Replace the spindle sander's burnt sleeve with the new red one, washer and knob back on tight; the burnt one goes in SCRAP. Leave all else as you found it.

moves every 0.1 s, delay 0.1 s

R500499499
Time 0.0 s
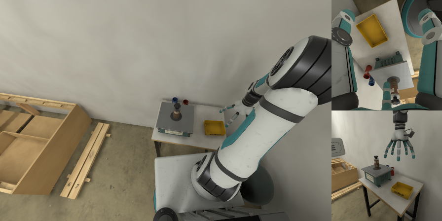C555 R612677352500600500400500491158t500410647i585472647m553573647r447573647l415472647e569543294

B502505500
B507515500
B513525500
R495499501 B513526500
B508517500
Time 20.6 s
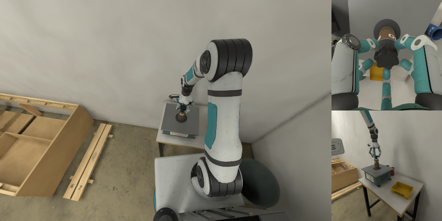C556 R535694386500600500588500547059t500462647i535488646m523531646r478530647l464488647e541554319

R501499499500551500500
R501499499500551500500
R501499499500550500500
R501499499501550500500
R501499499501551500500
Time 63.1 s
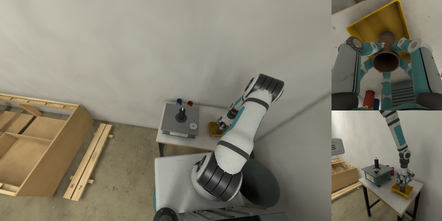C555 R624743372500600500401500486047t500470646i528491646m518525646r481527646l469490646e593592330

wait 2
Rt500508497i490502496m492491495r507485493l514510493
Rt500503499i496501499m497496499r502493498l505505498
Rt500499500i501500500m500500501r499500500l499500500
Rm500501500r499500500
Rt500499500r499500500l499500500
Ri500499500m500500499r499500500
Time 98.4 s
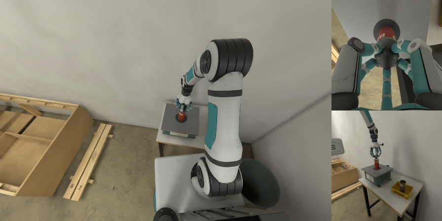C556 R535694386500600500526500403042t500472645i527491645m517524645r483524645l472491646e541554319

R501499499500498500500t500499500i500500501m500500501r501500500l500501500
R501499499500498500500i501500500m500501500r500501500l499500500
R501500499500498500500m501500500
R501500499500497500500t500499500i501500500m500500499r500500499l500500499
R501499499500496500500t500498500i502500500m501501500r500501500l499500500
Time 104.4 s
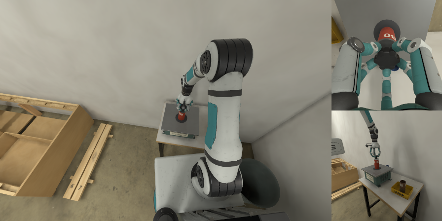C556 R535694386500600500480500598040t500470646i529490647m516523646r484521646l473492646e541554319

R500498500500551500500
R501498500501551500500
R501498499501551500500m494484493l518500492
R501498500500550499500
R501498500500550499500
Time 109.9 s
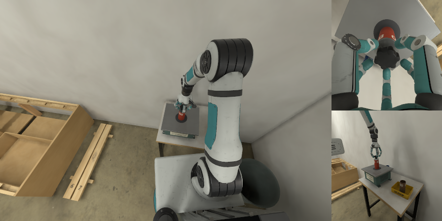C555 R535694386500600500403500522059t500462646i536488647m522530646r478530646l464488646e541554319

R501499499500450500500
R501499499500449500500
R501499499500449500500
R501499499500450500500
R501499499500450500500
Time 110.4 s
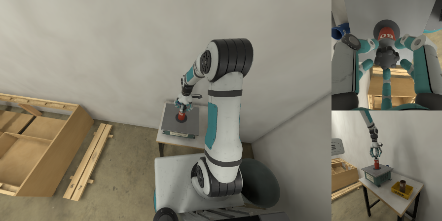C556 R535694386500600500426500433059t500462646i536488647m522530646r478530646l464488646e541554319

R501499499500449500500
R501499499500449500500
R501499499500463500500
R501499499500484501500
hold
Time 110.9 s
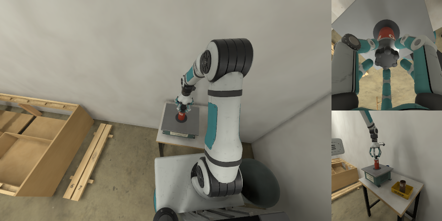C555 R535694386500600500490500401059t500462646i536488647m522530646r478530646l464488646e541554319

hold
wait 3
R501500499
hold
R501500499
hold
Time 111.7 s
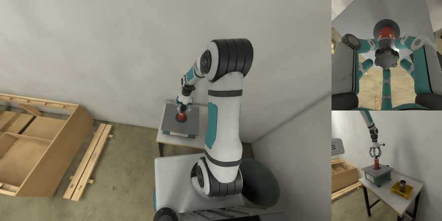C556 R535694386500600500490500401059t500462646i536488647m522530646r478530646l464488646e541554319

hold
R501499499500501500500t500502500i498501500m499499500r501499500l501501500
R501499499500502500500t500505500i495502500m497496500r503496500l505502500
R501499499500505500500t500508500i492503500m495493500r505494500l508503500
R501499499500511500500t500510500i490504500m494491500r506492500l510503500
R501499499500527500500t500502499i496502499m498497499r502497499l503501499
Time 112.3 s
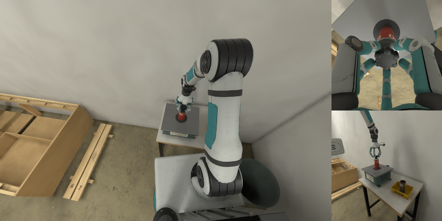C555 R535694386500600500480500402046t500470646i529490647m518525647r482526647l470491647e541554319

R501499499500542500500t500503497i493502496m496494496r504493496l508502496
R501499500500549500500t500507496i488504493m491490493r508488493l514504493
R501499500500551500500t500510495i486505492m490488492r509486492l517505492
R502498500500551500500t500508497i487505494m491489494
R502498499500551500500i488505494
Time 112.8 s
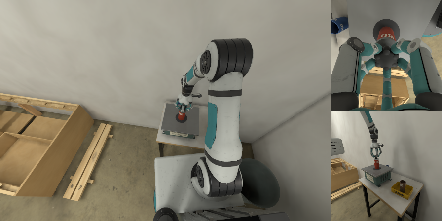C556 R535694386500600500411500454042t500472644i525491645m518523645r483525645l471491646e541554319

R502498499500550499500r508486493
R502498499500550499500
R502498499500551500500m490490494
R502498499500551500500
R502497499500551500500
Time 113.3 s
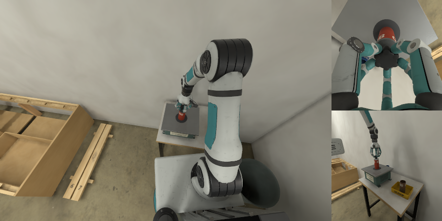C556 R535694386500600500412500548042t500472645i525491645m518523645r483525645l471491646e541554319

R502497499500551500500
R502498499500551500500
R502497498500550500500
R502497498500550500500
R502497498500551500500
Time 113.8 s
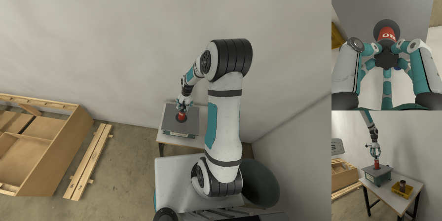C556 R535694386500600500489500599042t500472645i525491645m518523645r483525645l471491646e541554319

R501497498500551500500
R501497498500551500500
R501497498500551500500
R501497498500551500500
R501497498500551500500i489506495r508485493
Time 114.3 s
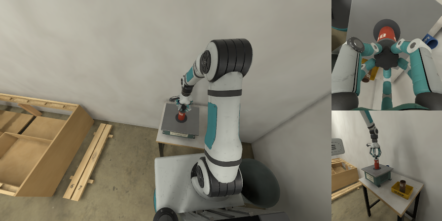C556 R535694386500600500577500564042t500472645i525491645m518523645r483525645l471491646e541554319

R501497498500550500500
R501497498500550500500
R501497498501551500500
R501497499501551500500
R500497499500551500500
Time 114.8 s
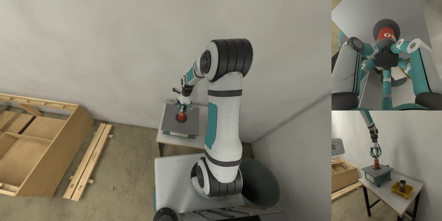C556 R535695385500600500596500473041t500472645i525491645m518523645r483525645l471491646e541554319

R500497499500551500500
R500497499500550500500
R500497499500550500500m489491494l515506493
R501497499500547500500
R501497499500530500500
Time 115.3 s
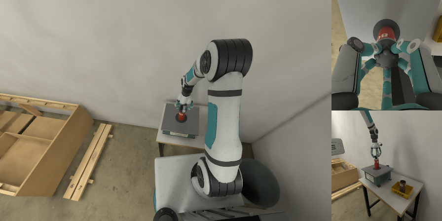C556 R535695385500600500535500406041t500472645i525491645m517523645r483525645l471491646e541554319

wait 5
R501495500
hold
hold
Rt500504498i494503497m494494497r505491496l509504496
R501495499500499500500t500501500i499500500m499499500r501499500l501500500
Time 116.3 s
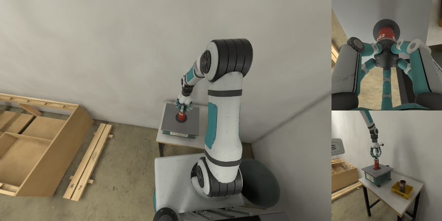C556 R535694385500600500526500404042t500472645i525492645m517523645r483525646l470491646e541554319

R501495499500498500500t500499500i501500500m501500500r500501500l499500500
R500496499500497500500t500499500i501500500m500501500
R500498499500496500500m500501499r500500499l500500499
R501500499500495500500t500499500i501499500m500501500l499500500
R501501498500490500500t500496500i504498500m502503500r497502500l496499500
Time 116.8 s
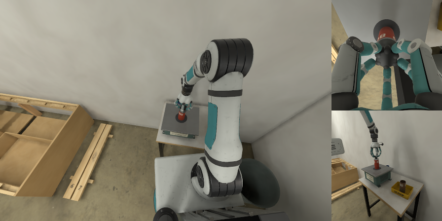C555 R535694386500600500533500405046t500471645i527492645m518525646r481528646l469490646e541554319

R501500498500482500500t500495500m502503500r497503500
R501500498500468500500t500497500i503499500m502502500r498502500
R501499499500456500500i503499500m501501500l499500500
R501499499500451500500t500498501i504499501m501502501l500499500
R501499499500450500500m501502500
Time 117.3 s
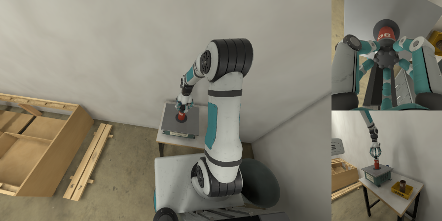C556 R535694386501600500583500445054t500466645i532490646m520528646r479530646l465489646e541554319

R501499499500449501500t500498501i503499501
R501499499500449501500t500498500m501501500r499501500l499500500
R501499499500450500500t500498500
R501499499500450500500i501500500m501501501
R501499499500449500500
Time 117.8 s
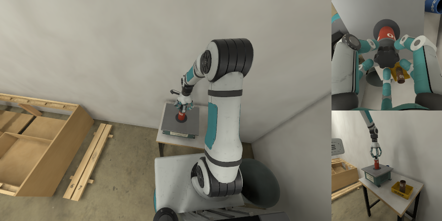C555 R535694386500600500593500538058t500463646i535489646m521530646r478530646l465489646e541554319

R501499499500449500500i501500500
R501499499500450500500
R501499499500450500500t500500501
R501499499500449500500
R501499499500449500500
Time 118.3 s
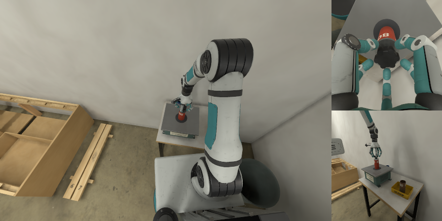C555 R535694386500600500521500598059t500463647i535489647m522530647r478531646l465489646e541554319

R501500499500450500500
R501500499500450500500
R501499499500449500500
R501499499500449500500
R501499499500450500500
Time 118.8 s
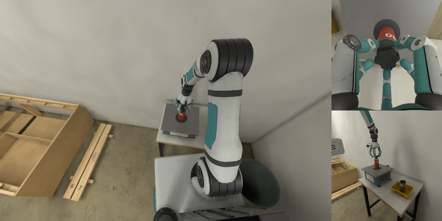C555 R535694386500600500431500572059t500463647i535489647m522530647r478531646l465489646e541554319

R501499499500450500500
R501499499500449500500
R501499499500449500500
R501499499500450500500
R501499499500450500500
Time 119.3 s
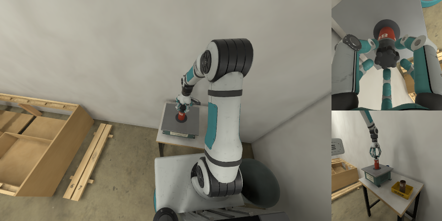C556 R535694386500600500401500484059t500463647i535489647m522530647r478531646l465489646e541554319

R501499499500449500500
R501499499500449500500
R501499499500450500500
R501499499500450500500
R501499499500450500500
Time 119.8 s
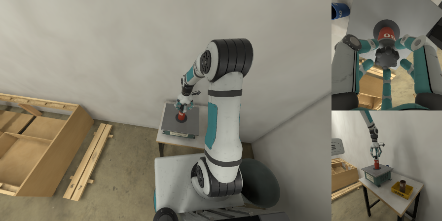C556 R535694386500600500457500410059t500463647i535489647m522530647r478531646l465489646e541554319

R501499499500463500500
R501499499500483500500
hold
hold
hold
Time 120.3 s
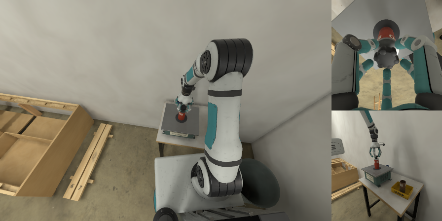C556 R535694386501600500490500401059t500463647i535489647m522530647r478531646l465489646e541554319

hold
R501500499
R501501499
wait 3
R501499499500501501500t500504500i497501500m498497500r501498501l502500501
R501499499500503501500t500508500i493502500m496494500r503495501l506502501
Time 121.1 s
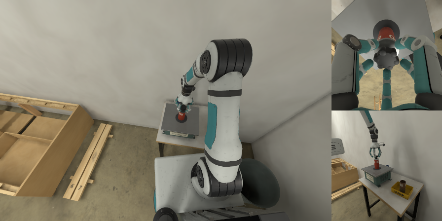C556 R535694386500600500490500401059t500463647i535489647m522530647r478531646l465489646e541554319

R501499499500505500500t500511500i490503500m494492500r505492500l509503500
R501499499500510500500t500506500i495501500m497496500r504494500l506502500
R501499499500527500500t500500499i499500500m499499500r504495500l506502500
R500500498500543500500t500504499i497501499m498497499r501499500l502500500
R500500498500549500500t500509496i490504496m493491495r505494496l508502496
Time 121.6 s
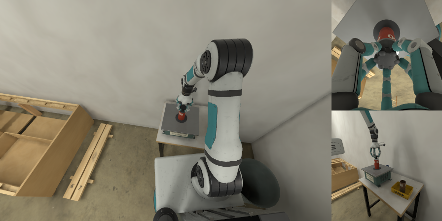C556 R535694386500600500459500409045t500469647i530490647m519526648r483524647l472491647e541554319

R501499498500550500500t500514494i483506492m489485492r508489493l514504493
R501499499500551500500t500517492i480508490m488483490r510486491l517505491
R500499499500551500500t500516493i481507491m489483491l516504492
R500498499500551500500
R500498499500551500500t500515494m490483492r510487493l515503493
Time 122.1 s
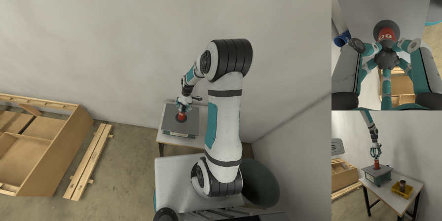C556 R535695386500600500402500482041t500471647i528491646m517525646r484522646l474493646e541555319

R500498499500551500500
R501498499501551500500
R501498500501550500500
R501498500500550500500i481507491m491482491
R501498500500551500500
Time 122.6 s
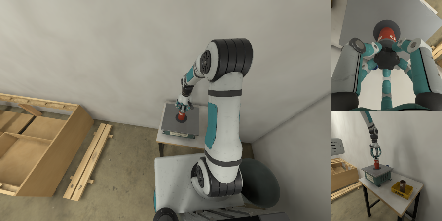C555 R535695386500600500429500571041t500471647i528491646m517525647r484522646l474493646e541554319

R501498500500551500500
R501498500500551500500
R501498499501551500500
R501498499501551500500
R501498499500550500500
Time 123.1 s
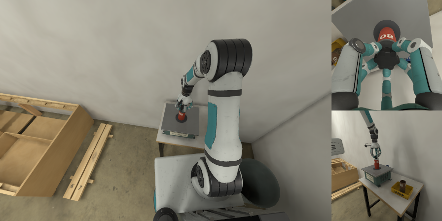C556 R535695386500600500519500598041t500471647i528490646m517524647r484522646l474493646e541554319

R502498499500550500500i481508491m491482491r510488493l515502493
R502498499500551499500
R502498499500551500500
R502498499500551500500
R502498499500551500500
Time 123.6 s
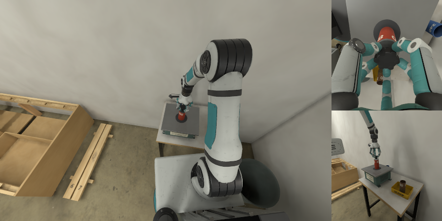C556 R535695386500600500592500540041t500471647i529490646m517524646r484522646l474492646e541554319

R502498499500550499500
R502498499500550499500
R502498499500551500500t500516493i481509491m492482491r510489493l515501493
R502498499500551500500
R502498498500551500500
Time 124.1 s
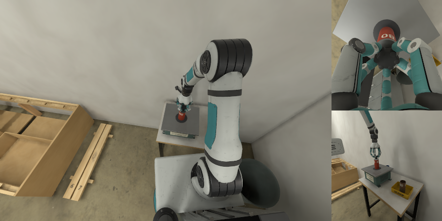C556 R535695386500600500585500447041t500471647i528490646m517524646r484522646l474492646e541555319

R501498498500551500500
R501498498500547500500
R501498498500529500500
hold
hold
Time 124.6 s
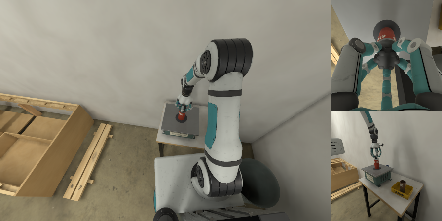C556 R535695386500600501526501403041t500471647i529490647m517524646r484522646l474492646e541554319

R501497498499500500500
hold
hold
R501498498500499500500t500512495i485507494m494486494r507492496l511500496
R501498498500498500500t500504498i495502498m498495498r502497498l504500498
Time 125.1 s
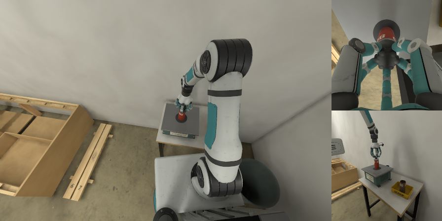C556 R535695386500600500526500403041t500471647i529490647m517524647r484522646l474492646e541554319

R501498498500497500500t500499500i501500500m501500500r500501500l499500500
R501498499500497500500r500501500
R501499499500496500500m501500500r500501500l499500500
R501499499500494501500t500500499i500500499m501500500r500501500
R501499499500489501500t500497500i502499500m502502500r499503500l497499500
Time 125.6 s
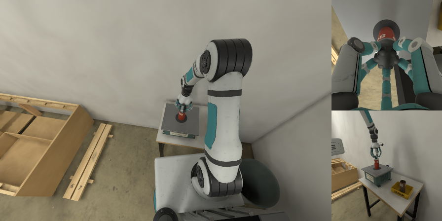C556 R535695386500600500533500405045t500469647i531490647m519526647r483523646l473492646e541554319

R501500499500482500500t500493499i506498499m504505499r496507500l494498500
R501500499500468500500i507498500m504506500r495509500l493497501
R501499499500455500500i504499500m503503500r496507500
R501499499500450500500t500499500i501500500m501501500r498503500l496499500
R501499499500449500500i499500500l498499500
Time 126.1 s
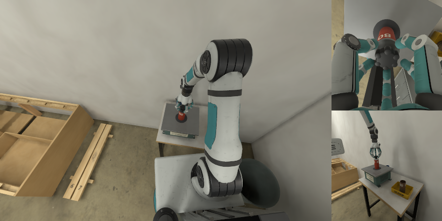C556 R535695386500600500584500446060t500462646i537488647m523531647r478531646l466489647e541554319

R501499499500449500500r500499500
R501499499500448500500
R501499499500448500500
R501499499500449500500
R501499499500449500500
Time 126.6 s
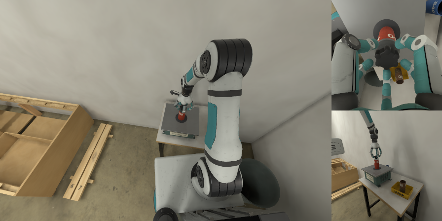C556 R535695386500600500592499540060t500462647i536488647m522531647r478531646l465488647e541554319

R501499499499449500500
R501499499499448500500
R501499499500448501500
R501499499500449501500
R501499499500449500500
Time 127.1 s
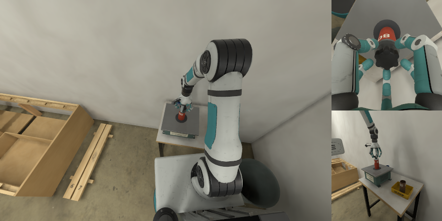C555 R535695386500600500517500599060t500462647i536488647m522531647r478531646l465488647e541554319

R501499499500449500500
R501499499500449500500
R501499499500448500500
R501499499500448500500
R501499499500449500500
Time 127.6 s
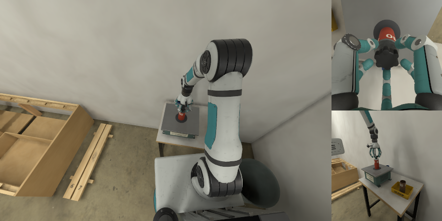C555 R535695386500600500427500568060t500462647i536488647m522531647r478531646l465488647e541554319

R501500499500449500500
R501500499500452500500
R501499499500470500500
hold
hold
